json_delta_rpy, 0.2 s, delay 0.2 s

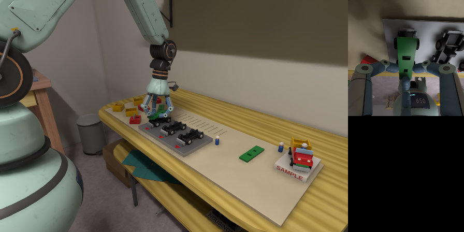R 410 85 63, -22 -1 -98, -46 -88 11, 27, tips 0 -24 133, 20 12 133, -15 9 131. Base. Camera -1 -508 384, 59 69 -41, 75 -66 -2

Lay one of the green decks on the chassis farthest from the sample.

{"arm": {"position": {"x": 0.2, "y": 0.1, "z": -5.3}, "grip": 0.09}}
